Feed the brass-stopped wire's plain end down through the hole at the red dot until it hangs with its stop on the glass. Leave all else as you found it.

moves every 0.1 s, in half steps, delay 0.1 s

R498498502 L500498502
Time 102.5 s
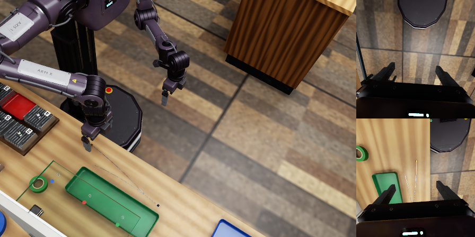C557 R468771395500600500550500586110e400676396 L535784459500600500550500586110e501752540

L499490492497508494500
L500476474491518481500
L500458454486530469500
L499444436483542459500
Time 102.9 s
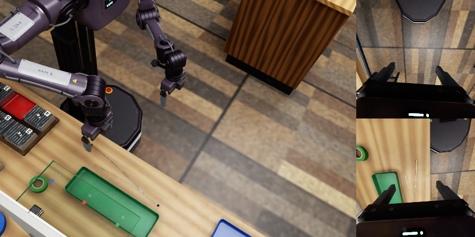C557 R468772395500600500550500586110e400676396 L535781455510599496558498581110e503752540

L498434426484548451500
L498430426484548449500
L496428423484550451500
L494426423486550451500
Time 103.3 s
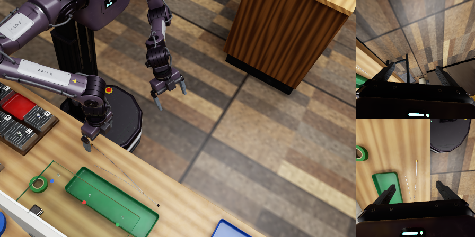C557 R468772394500600500550500586110e400676396 L535766438540588475580480556110e516747539

L492424425488548449500
L490420425490548447500
L488420425492548447500
L486418425494550449500
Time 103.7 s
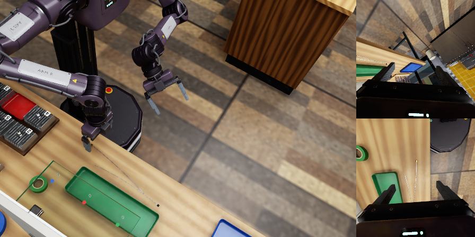C557 R468772395500600500550500586110e400676396 L533750420557565450582449528110e532735532

L482414426496550448500
L480412428498550448500
L476410428500550450500
R496496504500500500460 L474408430500550450500
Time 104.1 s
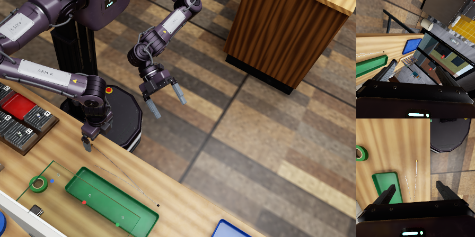C557 R468772395500600500550500586110e400676396 L530731403555541427560420501110e542716524

R496496504500500500460 L471408431502552450500
R498498504500500500460 L467406433506554450500
R489506509498502500500e494508503 L467404435508554452500
R476522518498504500500e485502507 L465400437510556457500
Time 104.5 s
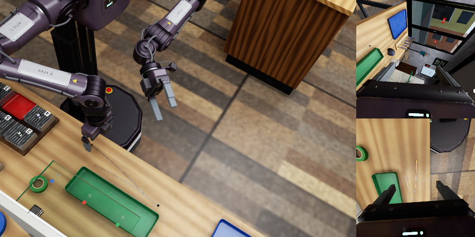C557 R468772395500600500551500586108e400676396 L523712387535526410522404481110e546699518

R463538531500506498460e498466506 L459398440513558461500
R449548540500508500460 L456396446515560465500
R451550540500510500463 L459406459514556473500
R466548529500508500500 L464422471511548483500
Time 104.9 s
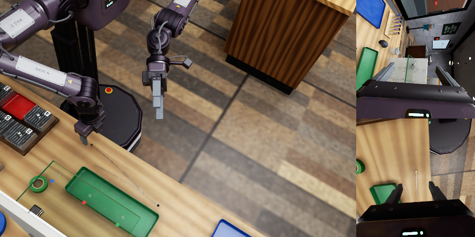C557 R459781401500600500555500583070e399670398 L515690374502530405482406470110e543681512

R481542516500506500500 L472438480509538491500
R491532507 L479456488506528495500
R498518506500502500500 L486474495504516496500
R500506504 L494486502502506500500
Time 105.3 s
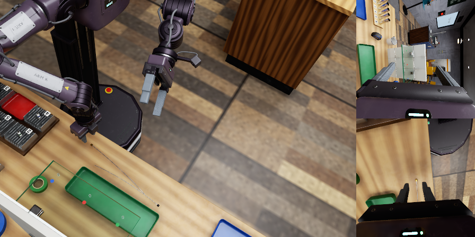C557 R456790404500600500558500581035e398673397 L509679369480537409467410470110e536669506

hold
hold
hold
hold
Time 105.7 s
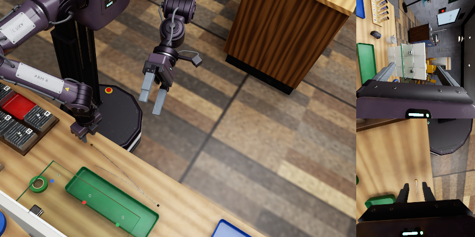C557 R456790404500600500559500581035e398675397 L509678369479538410467410470110e535668505

R498498502
R498496504 L497498508
R498496506
hold
hold
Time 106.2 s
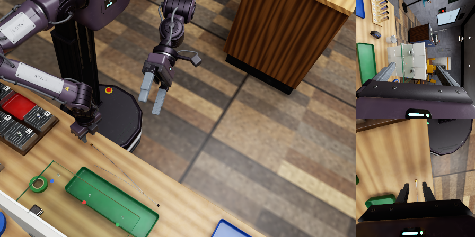C557 R456790405500600500559500581035e398674397 L509678369479538410467410470110e535668506

hold
R500526500498500498487
R502554498498498498500
R502560502
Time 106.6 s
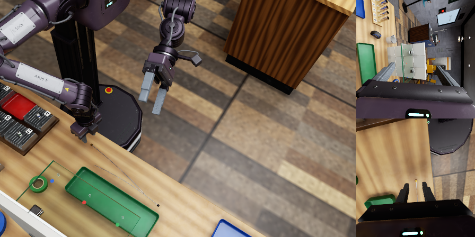C557 R456792404500600500559500581035e398676397 L509678369479538410467410470110e535668506

R500550502
R500534502
R500518504
R500506504
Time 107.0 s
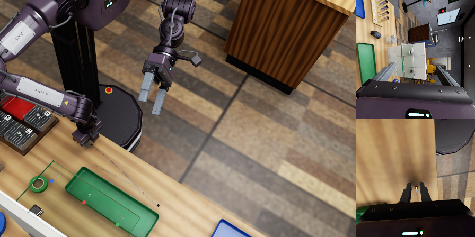C557 R456804404500600500558500581022e395691399 L509678369479538410467410470110e535668506

hold
R498500502
R498498502500500500478
hold
R500498502
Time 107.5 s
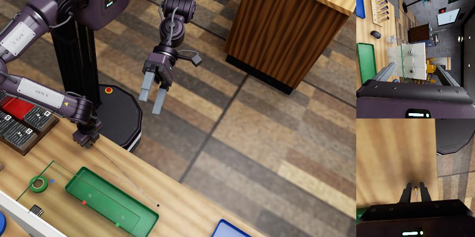C557 R456805404500600500558500582022e395692399 L509678369479538410467410470110e535668506

hold
hold
hold
hold
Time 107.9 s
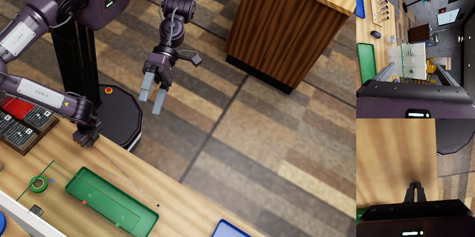C557 R456805404500600500558500582006e395692399 L509678369479538410467410470110e535668506

hold
R500476502
R500450502
R498428502
R498416502
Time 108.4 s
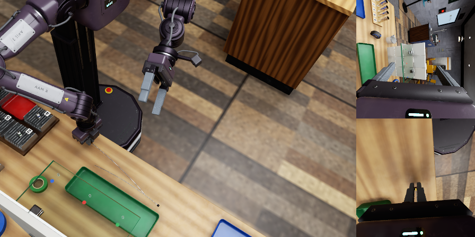C557 R456798404501600500558500581006e396686398 L509678369479538410467410470110e535668506

R500420502
R498438504
R498468504
R498490502
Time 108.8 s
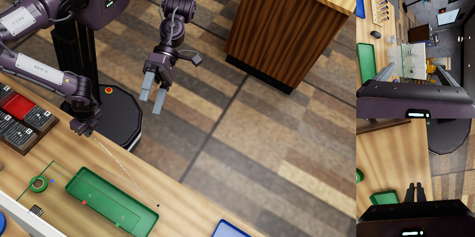C557 R456783404500600500558500581006e400665398 L509678370479538410467410470110e535668506

hold
hold
R503488490494490503500
R504474474487480507500
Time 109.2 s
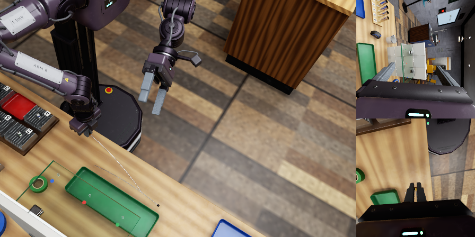C557 R456782404500600499557501582006e400664398 L509678369479538410467410470110e535668505

R506456456481470510500e510496497
R507442442477462512500e512486499
R507430436475460516500e512474501
R505422434475460516500
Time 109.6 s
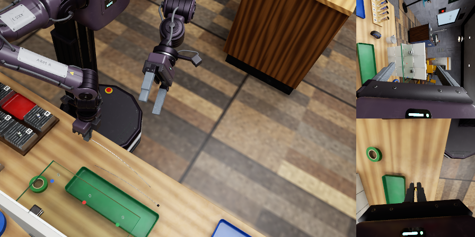C557 R458772393494599484534517592006e401663398 L509678369479538410467410470110e535668506

R503414434474458518500
R506406432474458518500
R505400434474460518500
R503394434474460518500e517416541
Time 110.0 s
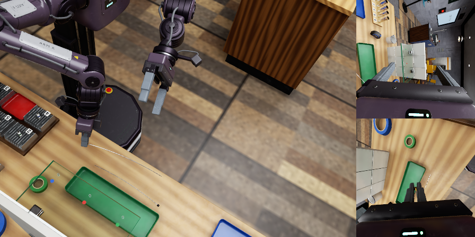C557 R459753377490592463500538593007e404652401 L509678369479538410467410470110e535668506

R503392434476462520500e516414549
R503390438476464520500e502438546
R503388442474466518500
R503386442474466518500e479474534
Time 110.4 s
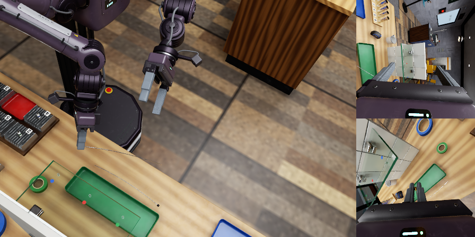C557 R461729362490582443468551580007e405635412 L509678370479538410467410470110e535668506

R503386444474466520500
R502386448472468522500
R504382452470470524500e486484529
R506380454470470526500e477502514
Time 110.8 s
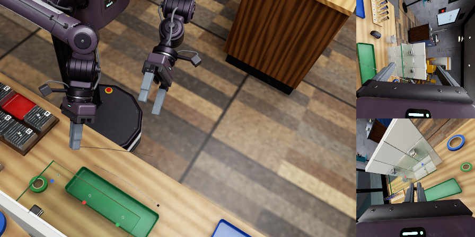C557 R461704350495568426442558557007e400629421 L509678369479538410467410470110e535668505

R506380456468470525500e477508510
R505382458468472527500e483500513
R507382464466474529500e486506505
R509386469465476531500e486510501
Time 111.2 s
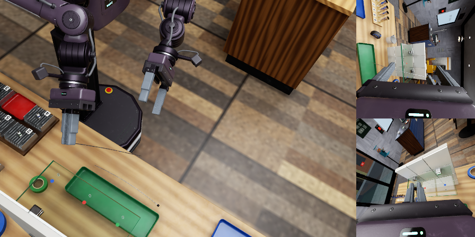C557 R463677339501548412420553528007e394629425 L509678369479538410467410470110e535668506

R510396471465478533500e489516493
R514400475465480533500e491512493
R514408479467482533500e493516489
R516416481467484535500e493516487
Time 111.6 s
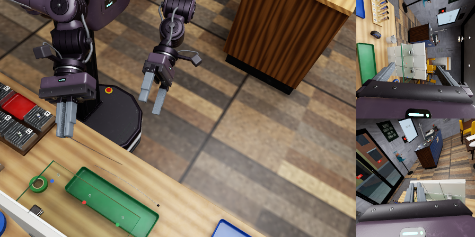C557 R466655332507525403406535502007e391632425 L509678369479538410467410470110e535668506

R515432485469486534500e493522481
R515448489474490528500e495518484
R515464491478492524500
R515478493482494521500
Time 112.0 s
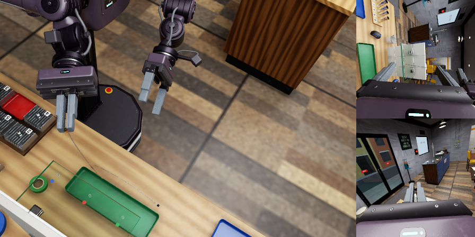C557 R469641328513505401401508488007e389635423 L509678369479538410467410470110e535668506

R512494497489496513500
R512510499493498507500
R508518501
R502516502
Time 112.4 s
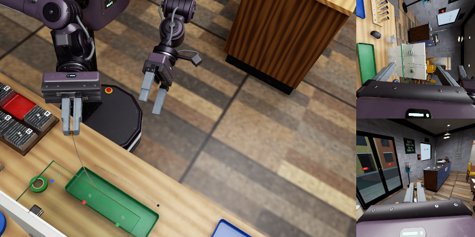C557 R472641327514500401401500486007e390634423 L509678370479538410467410470110e535668506

R500510504
R498506504
hold
hold
